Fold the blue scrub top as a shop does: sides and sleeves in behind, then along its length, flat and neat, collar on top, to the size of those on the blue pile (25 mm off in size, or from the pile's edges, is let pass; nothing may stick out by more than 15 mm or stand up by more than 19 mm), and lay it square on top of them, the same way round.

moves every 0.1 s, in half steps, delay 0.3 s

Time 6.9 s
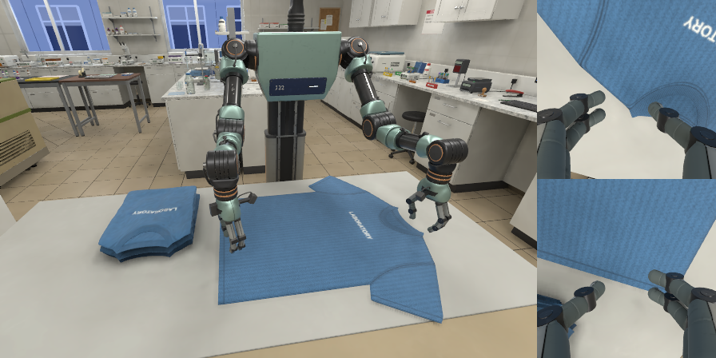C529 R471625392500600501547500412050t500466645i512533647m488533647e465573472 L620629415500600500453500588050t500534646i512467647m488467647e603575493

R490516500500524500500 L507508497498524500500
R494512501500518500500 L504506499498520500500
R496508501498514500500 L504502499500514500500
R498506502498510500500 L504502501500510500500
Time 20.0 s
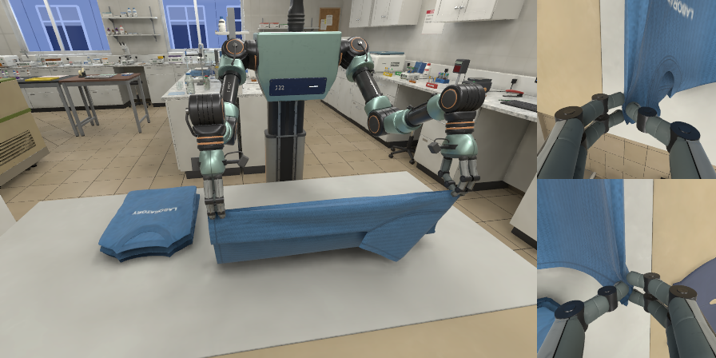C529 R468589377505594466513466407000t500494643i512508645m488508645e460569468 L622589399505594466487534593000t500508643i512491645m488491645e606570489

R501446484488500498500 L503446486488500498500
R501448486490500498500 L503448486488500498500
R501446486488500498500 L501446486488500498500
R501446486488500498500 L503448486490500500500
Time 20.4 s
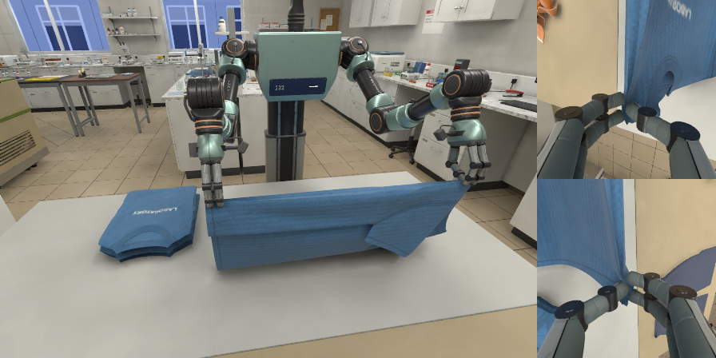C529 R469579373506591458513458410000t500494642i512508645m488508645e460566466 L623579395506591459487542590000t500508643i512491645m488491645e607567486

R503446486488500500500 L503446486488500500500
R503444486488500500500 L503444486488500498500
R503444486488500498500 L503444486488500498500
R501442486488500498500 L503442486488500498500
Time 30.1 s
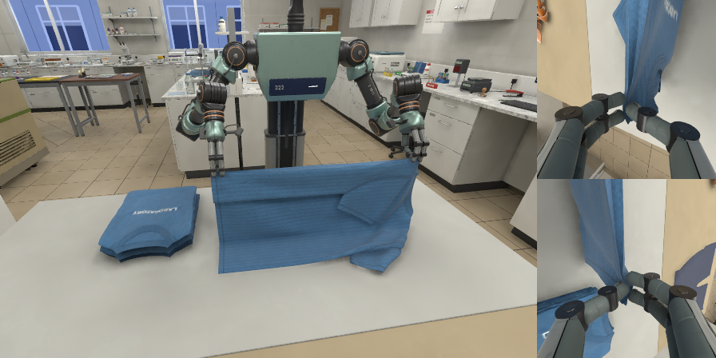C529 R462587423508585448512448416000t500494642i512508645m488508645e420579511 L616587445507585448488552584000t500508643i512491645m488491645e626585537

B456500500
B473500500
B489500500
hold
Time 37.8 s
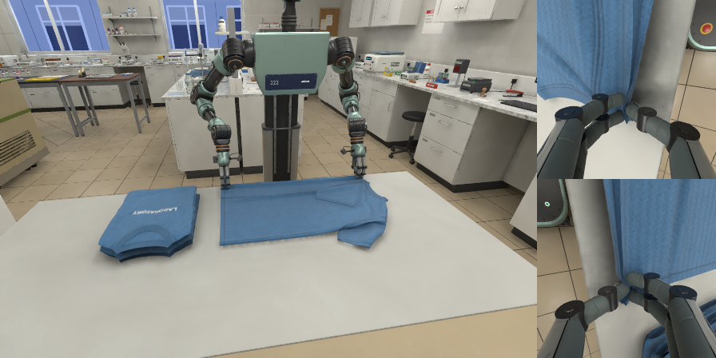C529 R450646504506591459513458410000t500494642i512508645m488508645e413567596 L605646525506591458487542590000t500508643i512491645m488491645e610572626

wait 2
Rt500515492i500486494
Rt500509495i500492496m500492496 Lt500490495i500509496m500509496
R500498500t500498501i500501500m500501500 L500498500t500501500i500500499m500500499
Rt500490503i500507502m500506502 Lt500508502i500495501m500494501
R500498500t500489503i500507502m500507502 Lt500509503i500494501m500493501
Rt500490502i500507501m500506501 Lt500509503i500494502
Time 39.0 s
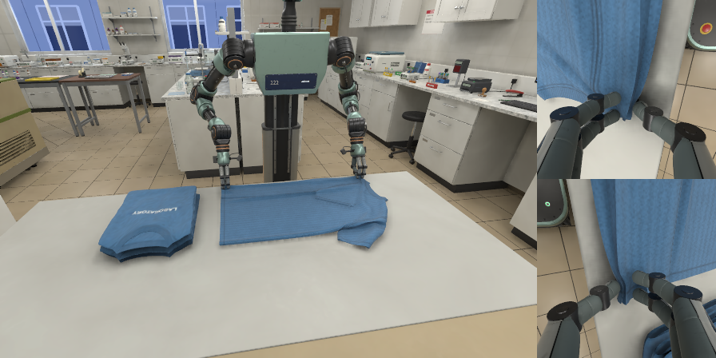C529 R450645504506591459513458410015t500483646i512515647m488515647e413567596 L605646526506591458487542590015t500517646i512485647m488485646e609572626

L500496500
R500498500
Rt500496500i500503500m500504500 Lt500504500i500496500m500496500
R500498500i500503500
R500496500t500496500i500504500m500504500 L500498500t500504500i500496500m500496500
Rt500496500i500505500m500505500 Lt500504500i500496500m500496500
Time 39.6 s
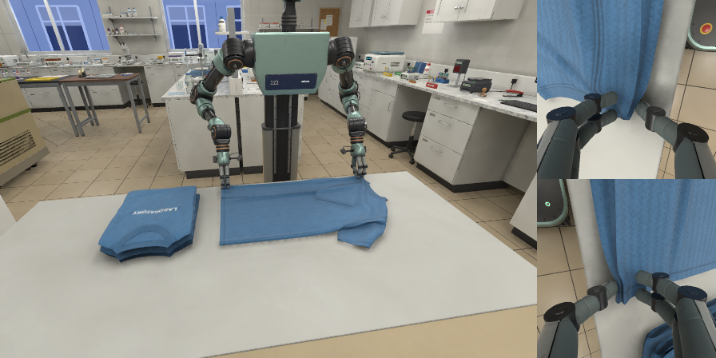C529 R450645504506591459513458410020t500481646i512518647m488518647e413567596 L605645525506591458487542590020t500519646i512482647m488482647e610572626

L500496500
R500498500
Rm500501500
Li500499500m500499500
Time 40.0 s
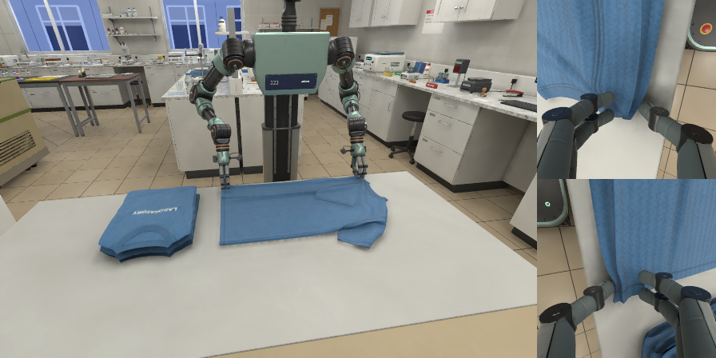C529 R450645504506591459513458410029t500476646i512522647m488522647e412567596 L605645525506591458487542590029t500524646i512478647m488478647e610572626

Rt500497500i500503500m500503500 Lt500504500i500496500m500496500
hold
R500498500t500497500 L502498500
hold
hold
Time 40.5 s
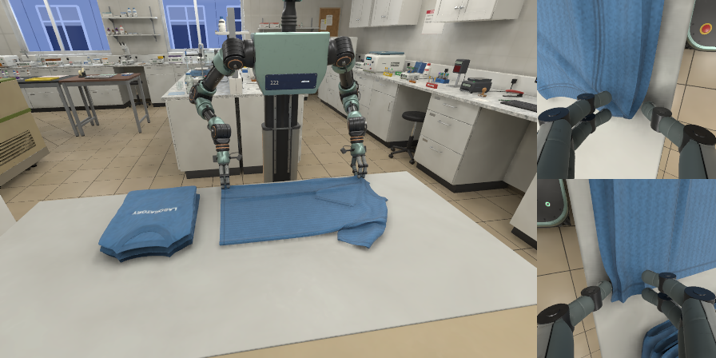C529 R450645504506591459513458410036t500473646i512526647m488526647e412566595 L605645526506591458487542590036t500527646i512474647m488474647e610572626

R502498500 L500498500
R500496500
hold
hold
L500498498
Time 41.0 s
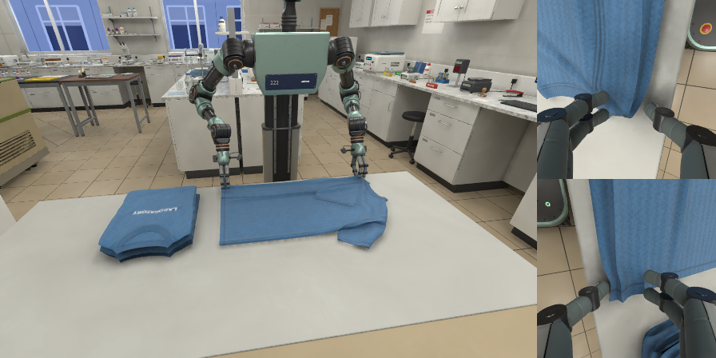C529 R450644504506591459513458410040t500471646i512528647m488528647e412566595 L605644526506591458487542590040t500529646i512472647m488472647e611571626

R500494500t500495500i500505500m500505500 L500492500t500505500i500495500m500495500
R500486500502500500500 L502486500502502500500
R498476500506500501500 L504476501504502501500
R496468497508500502500 L504468499508500502500
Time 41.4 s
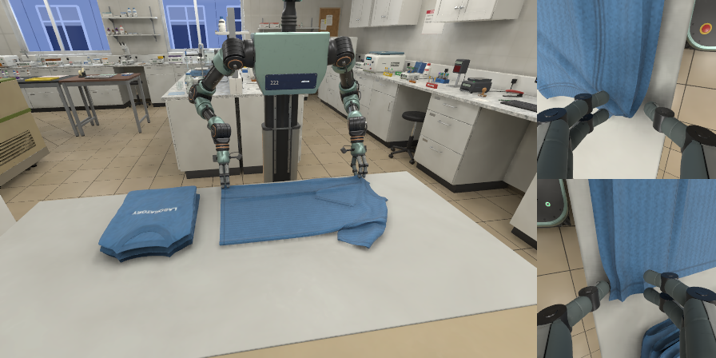C529 R450644504506591459513458410040t500471646i512528647m488528647e412566595 L605644526506591458487542590040t500529646i512472647m488472647e611571626

R495462495508500502500 L507462497510500500500
R496458491510500502500 L507458493510500500500
R496458489512500502500 L508458491510500502500
R496458487510500502500 L510460490510500502500
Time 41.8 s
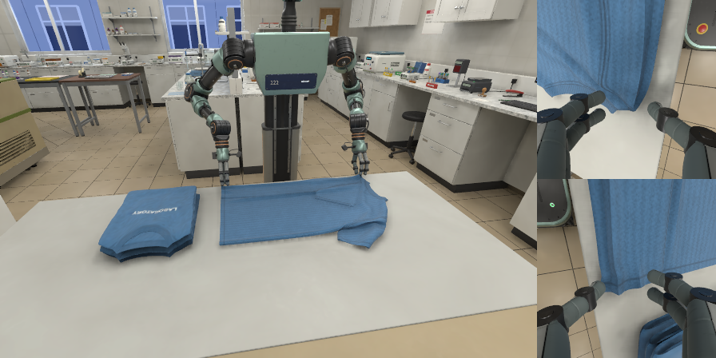C529 R450640504506592461513461409049t500466646i512532647m488532647e406563591 L605640526505592461487540591049t500534646i512467647m488467647e617569624

R499462484510500502500 L511462486510500502500
R500464482510500500500 L509462484510500502500
R500464478510500500500 L508464481512500502500
R501468476510500502500 L508468479510500502500
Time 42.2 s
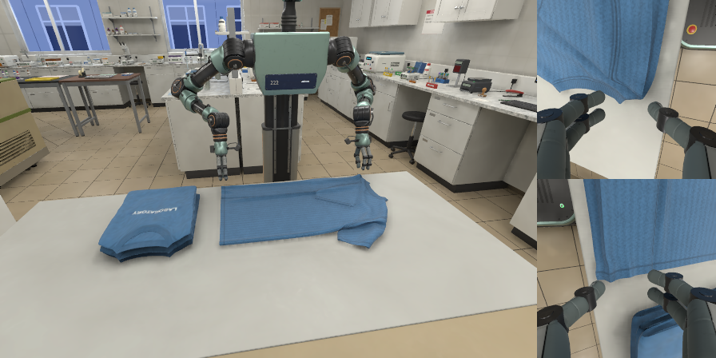C529 R449632502504595468514468406049t500466646i512532647m488533647e396555579 L607632524505594467487533594050t500534646i512467647m488467647e630565617

R502470472510500502500 L507470475510500502500
R504472472510500502500 L509472475510500500500
R503476472510500502500 L507476473510500502500
R503480474508500502500 L507480475508500502500
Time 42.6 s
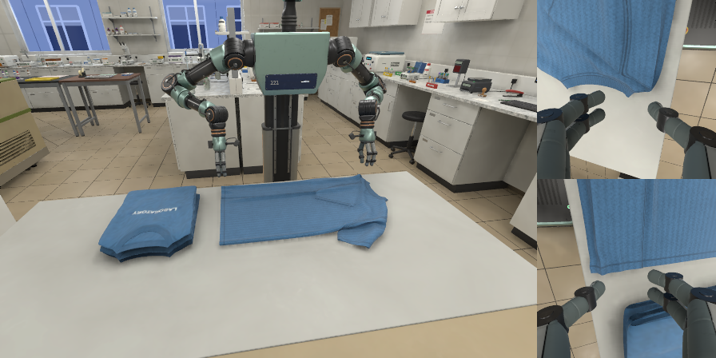C529 R449625498504597475514475404049t500466646i512532647m488533647e392552568 L609625520503597475486526596050t500534646i512467647m488467647e639562608

R502484480506500501500 L504486480506500501500
R502490488504500501500 L502490488
R501496494
hold
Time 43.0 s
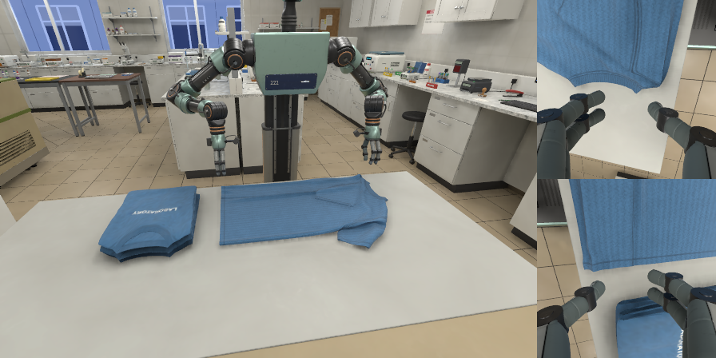C529 R450620492503598481514481403049t500466646i512533647m488533647e397562564 L610620515502598481486519597050t500534646i512467647m488467647e637568600

R500498502
hold
hold
B507494500
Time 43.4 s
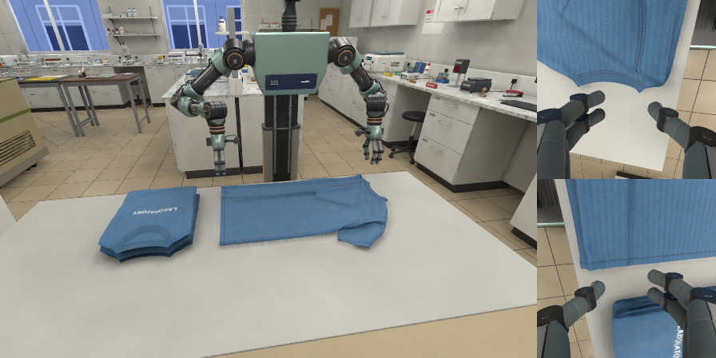C529 R450619490502599483514483402049t500466646i512533647m488533647e400566563 L610619513502598482486518597050t500534646i512467647m488467647e636571598

B518484500
L498498498 B531473501
L494498489502500498500 B540466501
R490506488502500498500 B543464501
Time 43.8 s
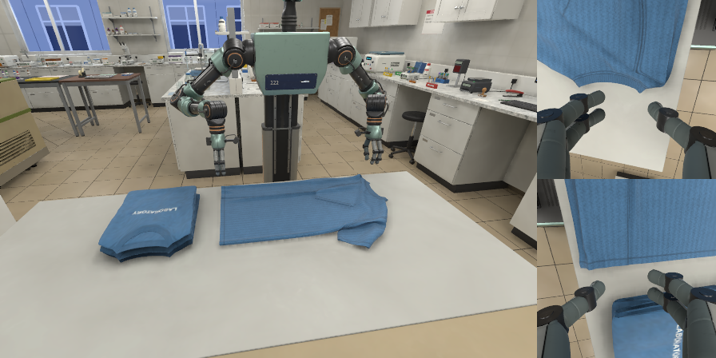C529 R449618490502598483514483403049t500466646i512533647m488533647e400566562 L610619513502598482486518597050t500534646i512467647m488467647e635571597

B539466501
B529474501
R507492514 B517485501
hold
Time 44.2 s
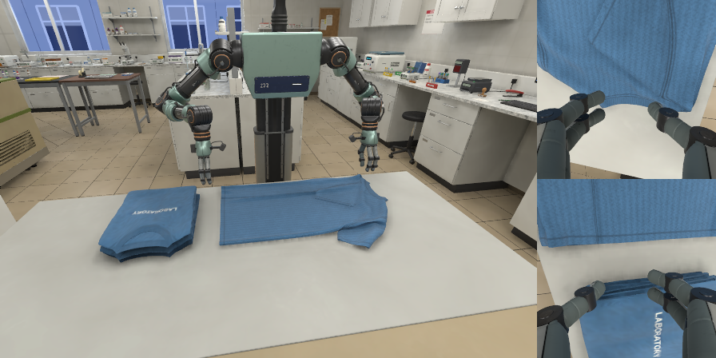C529 R437619470503599484514483402049t500466646i512533647m488533647e389566545 L598619493503599483486517597050t500534646i512467647m488467647e624572581

hold
L507500507
hold
hold
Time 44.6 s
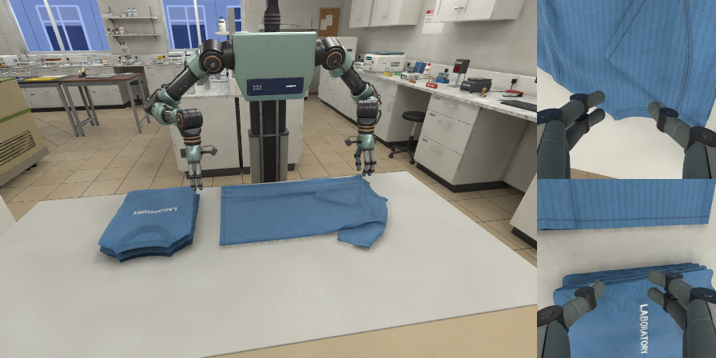C529 R433619464503599484515483402049t500466646i512533647m488533647e383565536 L594619487503598483486517597050t500534646i512467647m488467647e619570572

hold
hold
hold
hold
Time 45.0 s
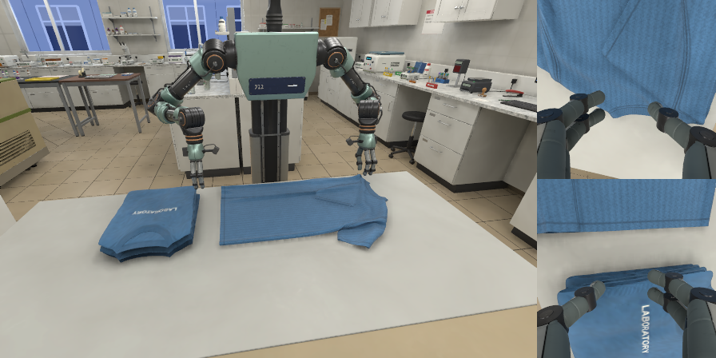C529 R434619464503599483515483403049t500466646i512533647m488533647e383566536 L595619488503598483486517597050t500534646i512467647m488467647e619571572

R505498497t500505500i500495500m500495500 L499498494t500494500i500505500m500505500
R506498489 L498498481
R512498480502500500500t500505500i500495500m500495500 L493498466502500500500t500494500i500506500m500505500
R515498475t500506500i500495500m500495500 L493498454t500498500i500501500m500501500
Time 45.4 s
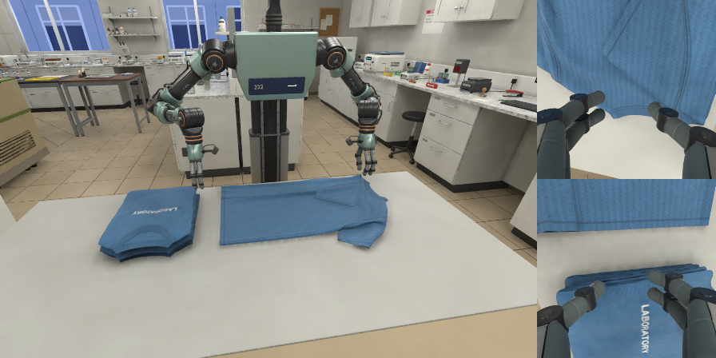C529 R434619464502599483515483403049t500466646i512532647m488533647e383566536 L595619488503598483486517597050t500534646i512467647m488467647e619571572

R523498466502500500500t500503500i500498500m500498500 L490498439502500500500t500494498i500505499m500504499
R526498460504500501500t500507498i500495499m500495499 L490498431502500500500t500499500i500502500m500503500
R532500455t500502500i500497500m500497500 L485498423504500501500t500496499i500503499m500503499
R534500452504500501500t500506499i500495499m500495499 L485500415504500501500t500501500i500500501m500501500
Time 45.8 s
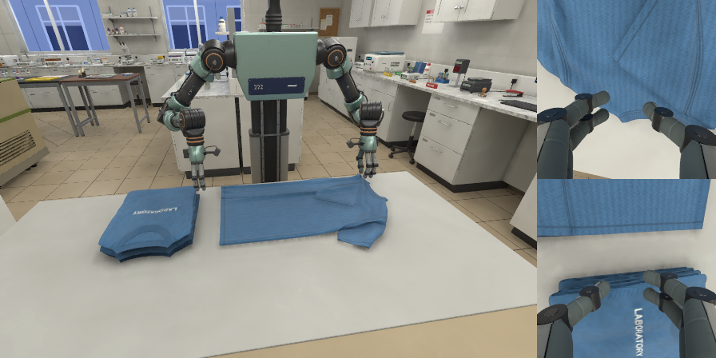C529 R437618460502599484515484402036t500473646i512526647m488526647e393576535 L593619480502599484486516598039t500528646i512472647m488472647e608582566

R534502452504500501500t500499500i500501500m500501500 L483500415504500499500t500501500i500499500
R532504453504500501500t500499500i500500501m500500501 L486502420504500499500i500499500
R530506455504500503500i500501501m500501501 L485504425504500501500
R529506457504500503500 L486506430502500500500
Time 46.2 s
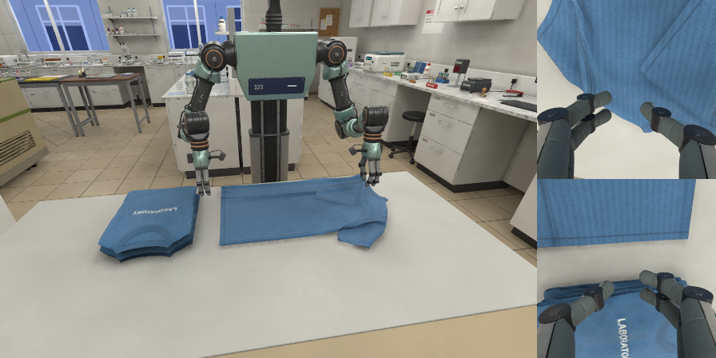C529 R443619450502599487515487402027t500478645i512522646m488522646e413589528 L590619463501599487486513598034t500525645i512475647m488475646e590593546

R528508461 L487508432502500500500
R526510460504500501500 L487508432502500498500
R524512462 L487510436504500501500
R524512462504500501500 L486512440504500501500
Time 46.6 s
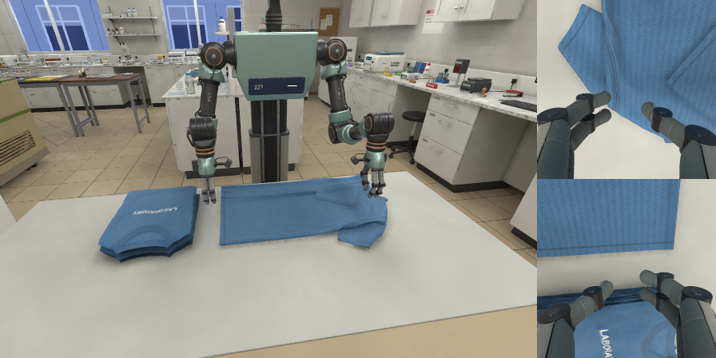C529 R449620441501600491515491402030t500476645i512523647m488524647e431594518 L587620448501599490486510598035t500526645i512474646m488475646e579593528

R523516466504502501500 L488514447
R523516468 L490516449502500500500
R520518471502500500500 L489518453504500501500
R518520471504500501500 L488520457
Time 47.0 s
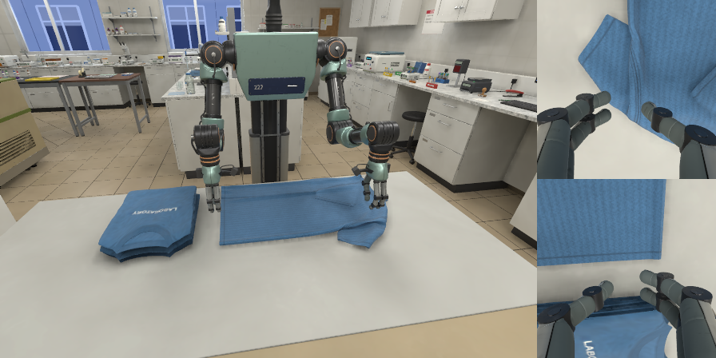C529 R454623432501600494515494401030t500476645i512523647m488524647e440594510 L585623434501600493486507599035t500526645i512474646m488475646e573588515

R516522473504500501500 L490522461502500500500
R515522475504500501500 L489522463502500500500
R513522478 L492520470504500501500
R512522482502500500500 L493520476
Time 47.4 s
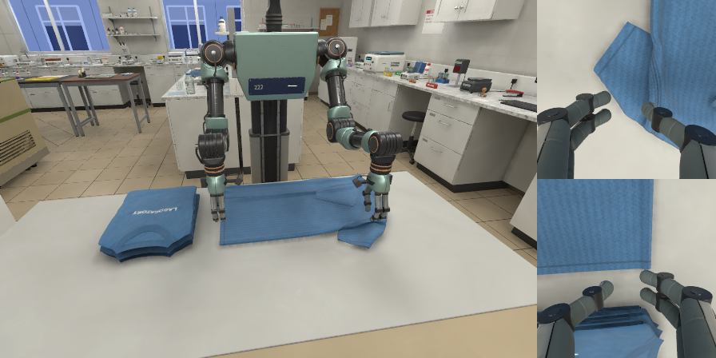C529 R459628426500600497514497401030t500476645i512523647m488523647e446592504 L583628425500600496486504599035t500526645i512474646m488475646e571583505

R509518486502500500500 L495518483502500500500
R506514491502500500500 L495514487
R503510495 L498510491
R503506496 L497506495500500500500
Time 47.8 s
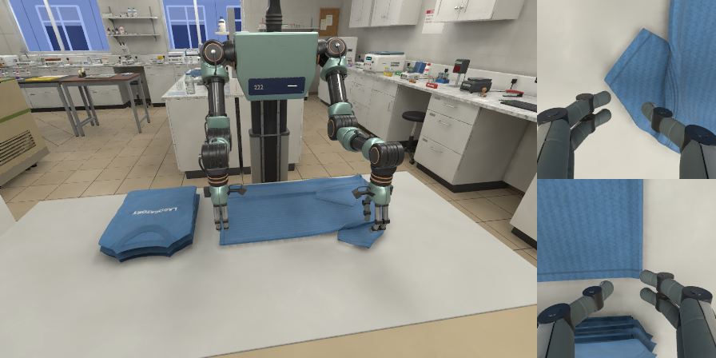C529 R461633421500600499514499401030t500476645i512523647m488523647e450590500 L581632418500600498486502599035t500526645i512474646m488475646e570578499

R500502500500500500500
hold
R500498502
hold
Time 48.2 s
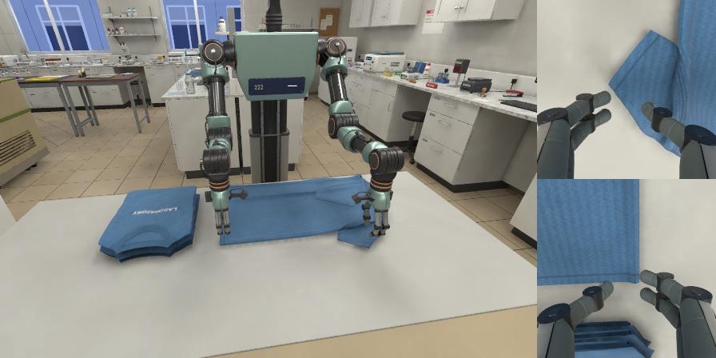C529 R462635420500600500514500401030t500476645i512523647m488523647e451589498 L580635416500600499486501599035t500526645i512474646m488475646e570576496

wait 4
L499496504
hold
hold
hold
R500500502 L499502504
R499504504 L499504504
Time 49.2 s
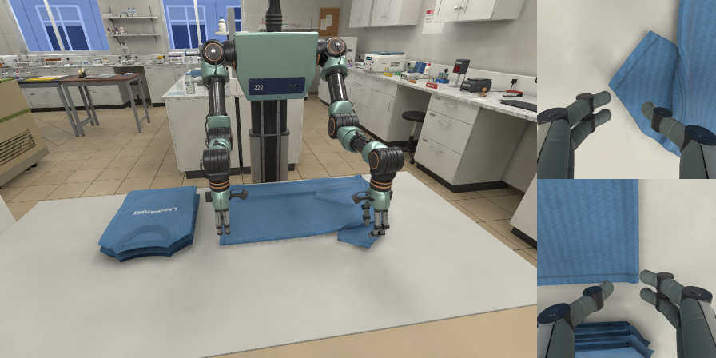C529 R462635420500600500514500401030t500476645i512523647m488523647e451589498 L580634416500600499486501599035t500526645i512474646m488475646e570576496

R499510506 L499510506
R499514506 L496512507
R501516506 L496516509
R501518506 L496516507
R501520506 L499520506
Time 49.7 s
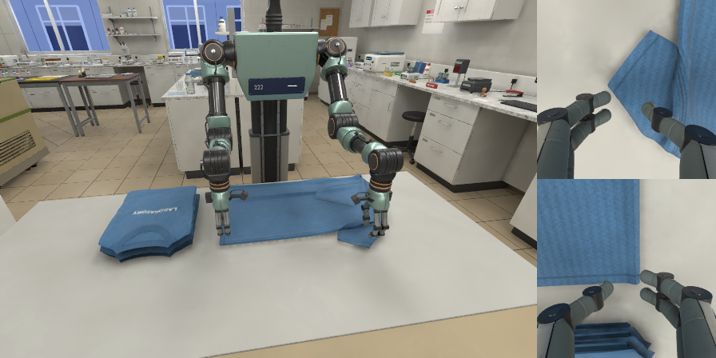C529 R462636420500600500514500401030t500476645i512523647m488523647e451589498 L580636416500600499486501599035t500526645i512474646m488475646e570576496

R499520504 L499520506
R499520504 L499520506
R499522504 L499522506
R499522504 L497522504
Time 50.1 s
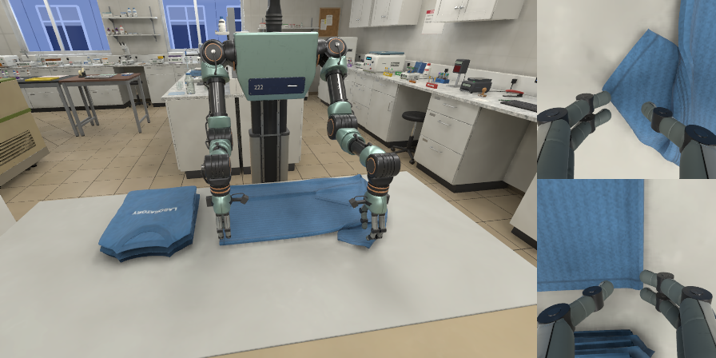C529 R462640421500600500514500401030t500476645i512523647m488523647e451590499 L580640418500600499486501599035t500526645i512474646m488475646e569577497

R500522502 L497520504
R500518502 L500514502
R500510502 L500508502
hold
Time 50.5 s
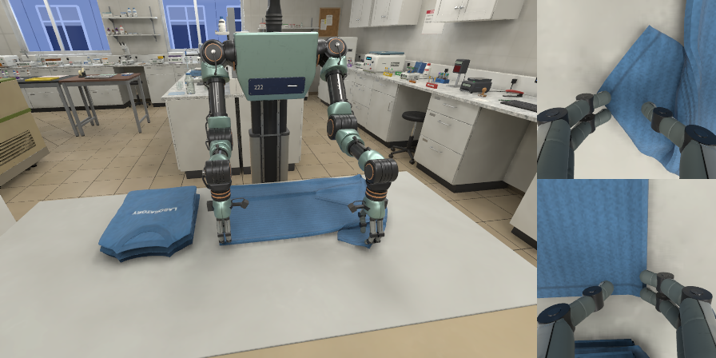C529 R462645421500600500514500401030t500476645i512523647m488523647e451590500 L579645418500600499486501599035t500526645i512474646m488475646e569578498

L500500502
Rt500500501
hold
Rt500502501i500499500m500499500 Lt500498500i500503500m500502500
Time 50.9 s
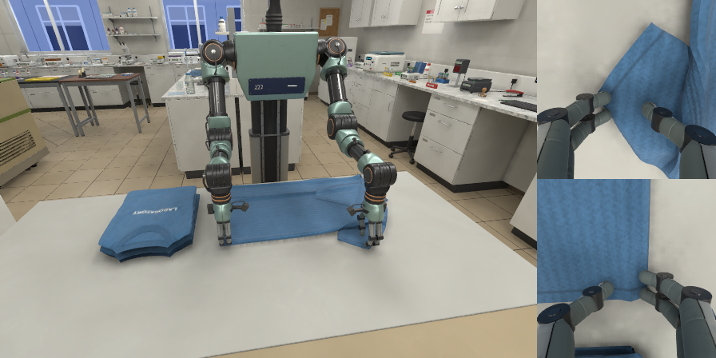C529 R462647421500600500514500401029t500476645i512523647m488523647e451590500 L579647418500600499486501599035t500526645i512474646m488475646e569577497

R499504504t500504499i500496499m500496499 Lt500495499i500504499m500504499
R501504506t500508497i500492498m500492498 Lt500488497i500509498m500509498
Rt500513495i500488497m500488497 Lt500481493i500515496m500515496
R499502506t500515494i500488496m500488496 Lt500480492i500516495m500516495
R499500506t500514494i500488496m500488496 L500498502t500485494i500513496m500513496
R499500506t500510497 L500498502t500492498i500508498m500508498
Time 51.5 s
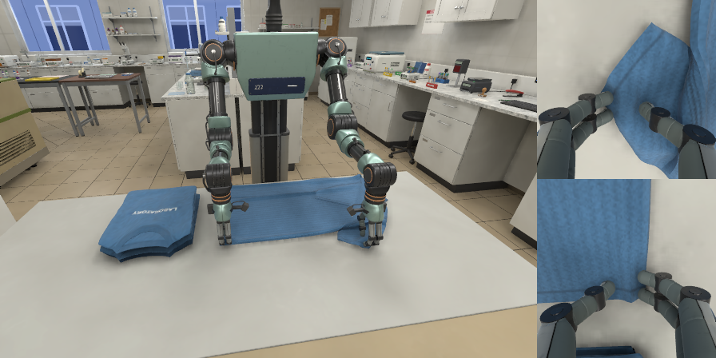C529 R462647421500600500514500401023t500479645i512520646m488519646e451590500 L579647418500600499486501599026t500521644i512478646m488478645e569577497

R499498506t500506499i500495499m500495499 Lt500496500i500504500m500505500
R499498506t500507498i500494499m500494499 Li500505499
Ri500493498m500493498 Lt500495499i500505499m500506499
R499500504t500509496i500491497m500491497 L500500502t500493498i500507498m500508498
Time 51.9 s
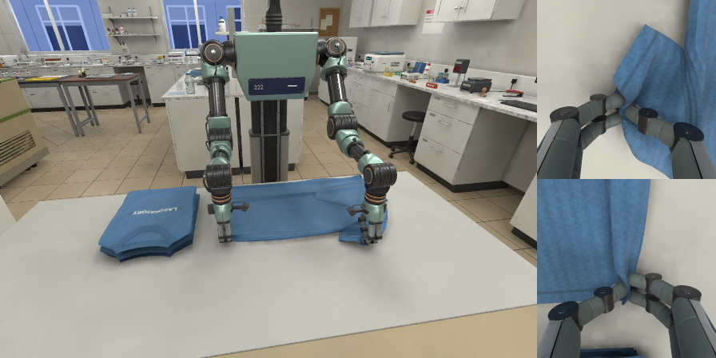C529 R462648422500600500514500401000t500492640i512509643m488509643e451591501 L579647418500600499486501599000t500507639i512491642m488490643e569577497

R499500504t500510496i500491497m500491497 Lt500492497i500507498
R499500506t500512495i500490496m500489496 Lt500489495i500510497m500511496
R499500506t500513493i500488495m500488495 Lt500487494i500511496m500512495
R499500506t500514493i500487495m500487495
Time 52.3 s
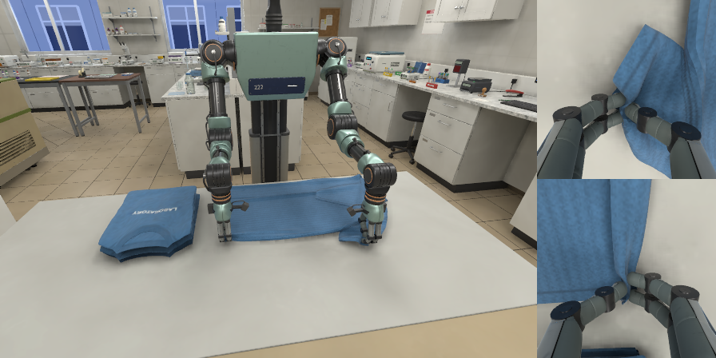C529 R462648422500600500514500401000t500492641i512508644m488509644e451591502 L579647418500600499486501599000t500507641i512491644m488491644e569577497

R499500506 Lt500486493i500512495m500513495
Lt500485492m500514494
R499502504i500487494m500487494 Li500513494
Rt500515492
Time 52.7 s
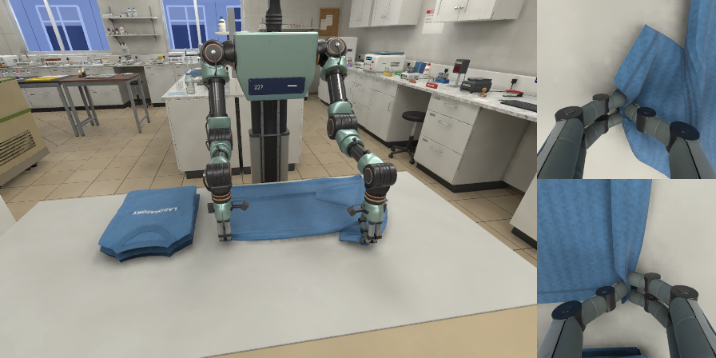C529 R462648423500600500514500401000t500493642i512508644m488508644e450591502 L579647418500600499486501599000t500506642i512492644m488491645e569577497

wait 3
R499500504 L500496502
R499498504 L500490502
R499494504498500500500 L499482504498500500500
R499488504 L499474504496500499500
R499484504496500499500 L499466506496502499500
R499480504494500499500 L498460510496502499500
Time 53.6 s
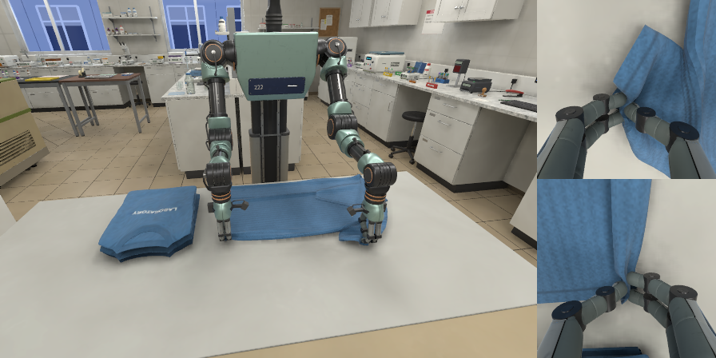C529 R462648424500600500514500401000t500492642i512508645m488508645e450591503 L579647418500600499486501599000t500506642i512492645m488491645e569577497

R499480506492500498500 L497454514494500499500
R498478510494500499500 L496452518492498498500
R500478512494500499500 L498452520492500498500
R500478512494500499500 L497454524494500499500
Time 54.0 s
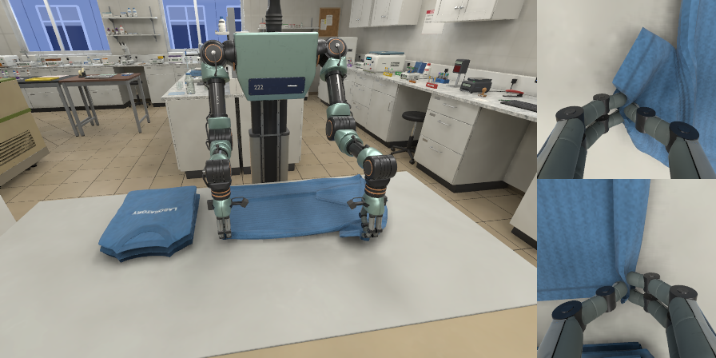C529 R462645424500600497514497401000t500492642i512508645m488508645e450592504 L579641419500600497486503599000t500506642i512492645m488491645e569580500

R499480514494500501500 L496456528494500499500
R497480514494500501500 L496456530494500501500
R497480516492500498500 L495458534494500501500
R496482518492500498500 L494460538494500499500
